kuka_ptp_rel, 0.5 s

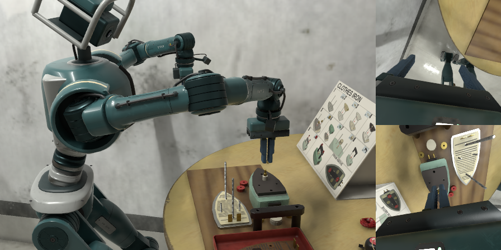R joints 108 26 -114 81 109 -77 140, 529 -133 940, 0 1 -100, -100 -1 0, 7. L joints 95 73 -77 126 -78 104 -126, 340 297 1009, 0 1 -100, 0 -100 -1, 110. Torso joints 352. Base. Camera 203 -1235 1467, 9 93 -35, 99 -10 -4

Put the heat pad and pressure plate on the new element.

R: PTP_REL {A1 -3.20, A2 -6.61, A3 0.70, A4 -5.44, A5 -0.79, A6 0.81, A7 2.13}
R: GRIP(69.2)
L: PTP_REL {A1 0.05, A2 -0.05, A3 0.03, A4 0.09, A5 0.04, A6 0.04, A7 0.15}
